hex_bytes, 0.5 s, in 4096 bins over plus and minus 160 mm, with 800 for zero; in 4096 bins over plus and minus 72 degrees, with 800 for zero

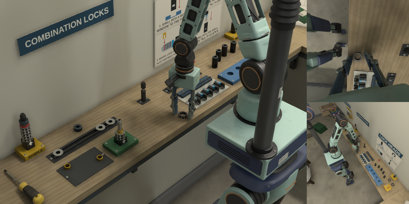R 107 1131 1447, 1 100 0, -91 1 42, 48. Base. Camera 1154, 0 60 80, 100 0 0

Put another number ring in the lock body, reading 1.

7FF8018058018017F3C9D800800800
